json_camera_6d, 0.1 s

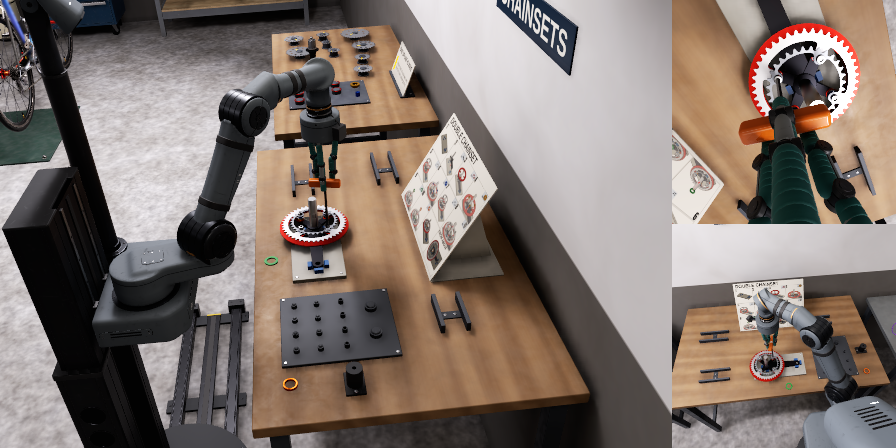R -30 -112 1720, 6 82 57, -92 26 -28, 27. Base. Camera 1070, -5 -82 -57
{"arm": {"position": [-0.030, -0.112, 1.720], "rotation": [0.378, 0.507, -0.775, -0.924, 0.258, -0.283], "gripper": 0.027}, "base": [0.000, 0.000, 0.000]}

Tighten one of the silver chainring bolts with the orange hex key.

{"arm": {"position": [-0.030, -0.112, 1.720], "rotation": [0.255, 0.542, -0.801, -0.966, 0.185, -0.182], "gripper": 0.000}, "base": [0.000, 0.000, 0.000]}
